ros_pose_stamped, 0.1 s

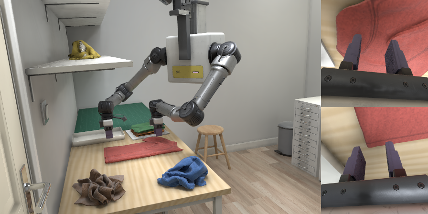R 410 -357 90, 0 0 -100, 61 79 0, 37. L 176 -175 65, 0 0 -100, 62 79 0, 43. Base. Camera 1353 852 576, -75 -63 -22, -63 77 -6
right_pose: {position: {x: 0.4103, y: -0.3574, z: 0.0901}, orientation: {x: -0.325, y: -0.946, z: -0.001, w: 0.001}}
right_gripper: {position: 0.0374}
left_pose: {position: {x: 0.1762, y: -0.1749, z: 0.0650}, orientation: {x: 0.328, y: 0.945, z: -0.001, w: 0.003}}
left_gripper: {position: 0.0432}
base: {forward: 0.0000, left: 0.0000, turn_left: 0.000}

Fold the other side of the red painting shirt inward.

right_pose: {position: {x: 0.4103, y: -0.3575, z: 0.0899}, orientation: {x: -0.326, y: -0.945, z: -0.002, w: 0.001}}
left_pose: {position: {x: 0.1684, y: -0.1793, z: 0.0740}, orientation: {x: 0.328, y: 0.945, z: -0.002, w: 0.001}}
left_gripper: {position: 0.0462}
